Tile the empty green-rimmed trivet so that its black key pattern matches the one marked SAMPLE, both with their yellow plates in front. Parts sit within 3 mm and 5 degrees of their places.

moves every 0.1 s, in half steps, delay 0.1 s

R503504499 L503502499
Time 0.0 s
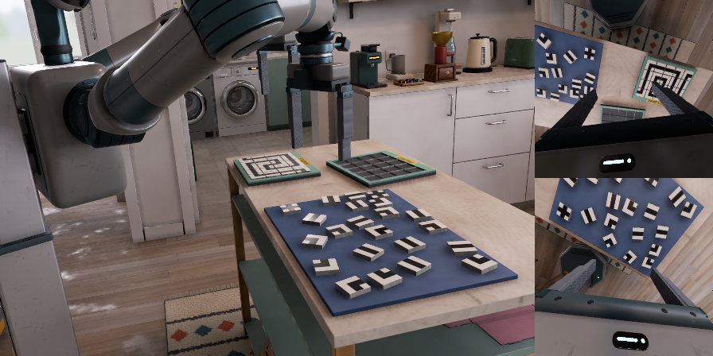C518 R522564484500600500560500420128e492496405 L505551603500600500440500580128e431499637

B500500498
B502500491
B504500482
B506499473
B507499464
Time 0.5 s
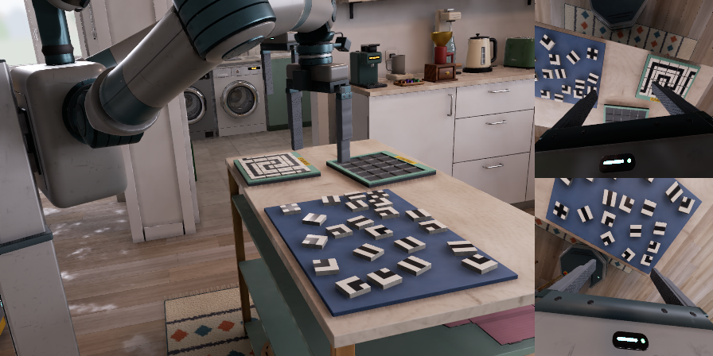C518 R521564479500600500557500418128e490496402 L509551599500600499443501582128e435499636

B509499455
B512498446
B514498439
B514498435
B514499430
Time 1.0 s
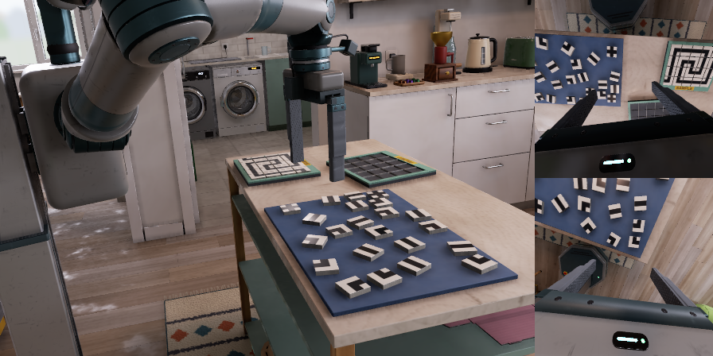C518 R517564454500600500540500408128e475493388 L527551573500600500460500591128e460500627

B514498426
B514498421
B515497418
L504504501 B516497417
B517497417
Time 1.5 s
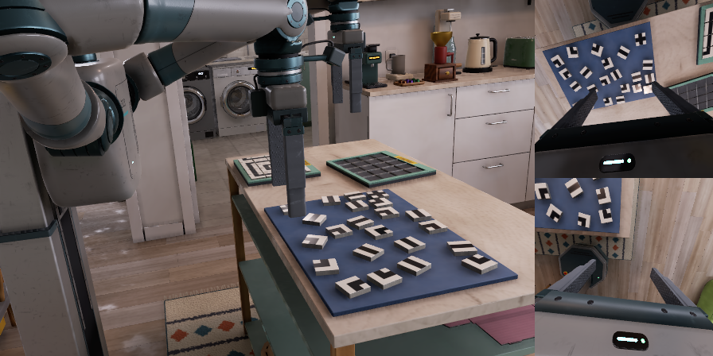C518 R501564420500600500513500401128e443494369 L545551531500600500487500599128e495500603

B517498417
B516498419
B515498422
R502500501 B515498425
B514498429
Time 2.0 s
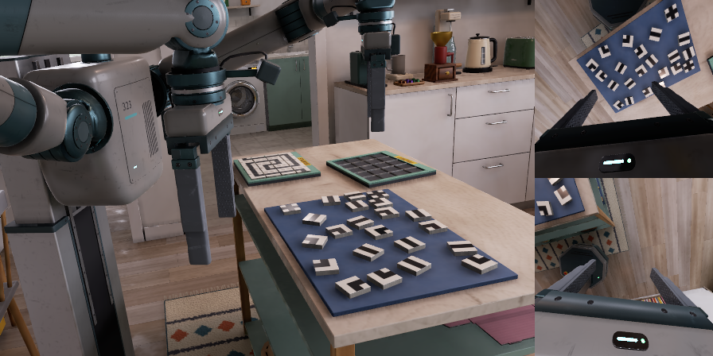C518 R476564390500600500483500402128e404493359 L551551484500600500517500599128e524500566

B513498435
B512498442
B510499449
B508499456
B507500464
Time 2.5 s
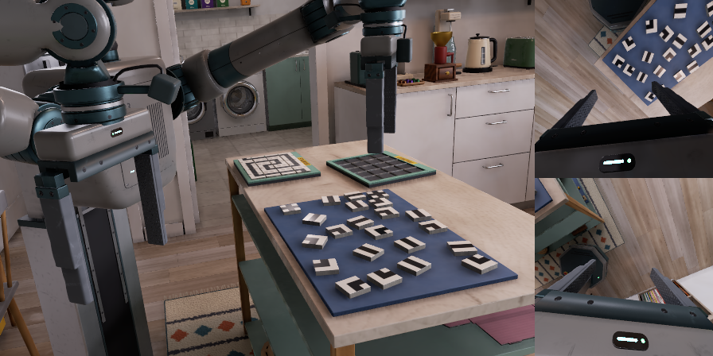C518 R452564374500600500462500408128e374493360 L545551449500600500538500592128e538500534

B506500474
B504500483
B501499492
hold
hold
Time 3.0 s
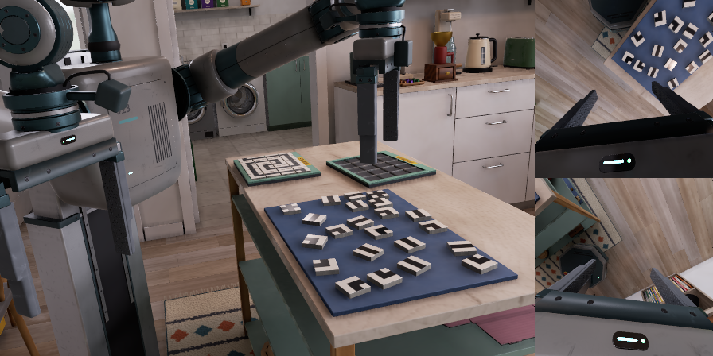C518 R444564370500600500455500411128e362493362 L542551438500600500545500589128e541500521

hold
hold
hold
hold
hold
R504502501 L499538509500494500460
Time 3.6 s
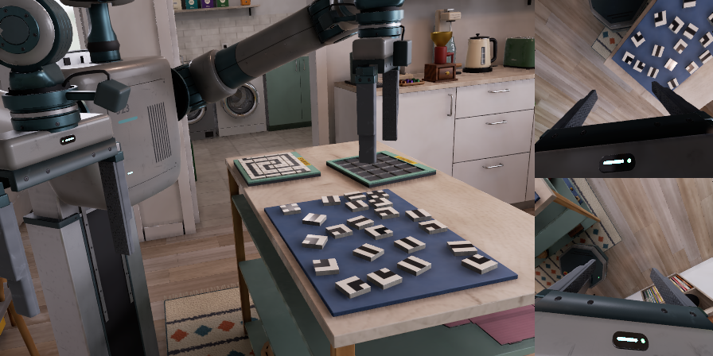C518 R444564370500600500455500411128e362493362 L542551438500600500545500589128e541500521

L494574520500490500460
L487606534500482500460
L479616546500480500472
L469620556500476500500
L465620563501476503500
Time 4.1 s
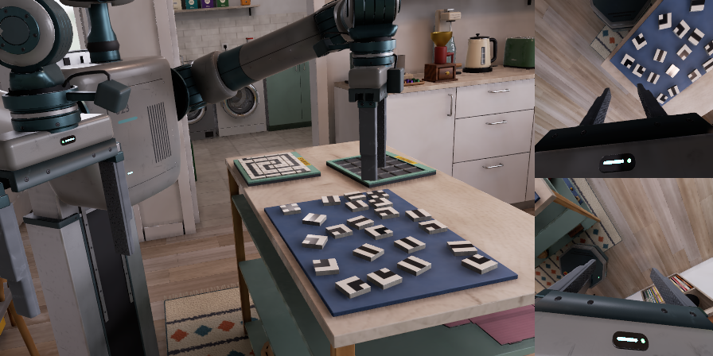C518 R444564370500600500455500411128e362493362 L540564442500600500538500593060e545506526

L463620566501476503500e528536562
L461620568501476503500
L461622568499476502500
L461622568499476502500
L461622568499476502500
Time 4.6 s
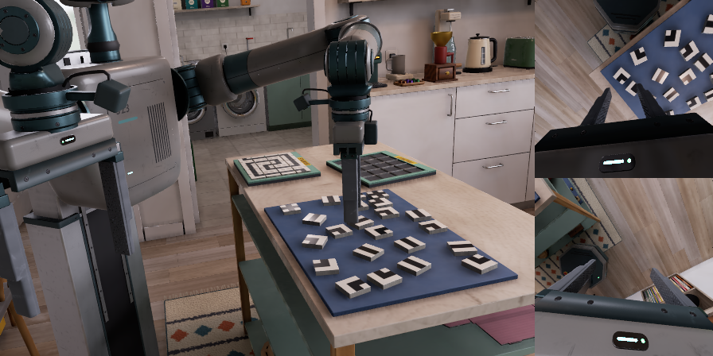C518 R444564370500600500455500411128e362493362 L532587455501600500522500598060e550515537

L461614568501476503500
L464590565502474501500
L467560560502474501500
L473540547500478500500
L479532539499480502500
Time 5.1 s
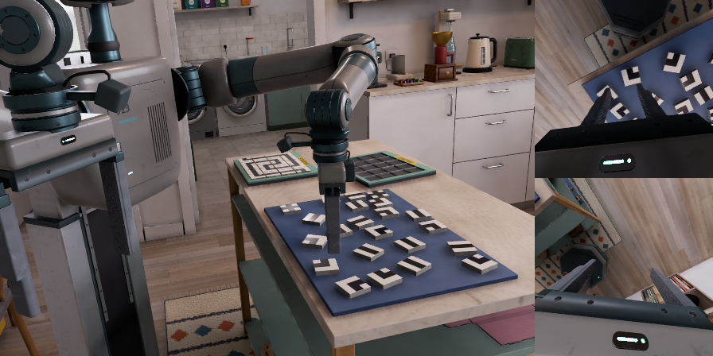C518 R444564370500600500455500411128e362493362 L525607468500600500505500600060e554525545

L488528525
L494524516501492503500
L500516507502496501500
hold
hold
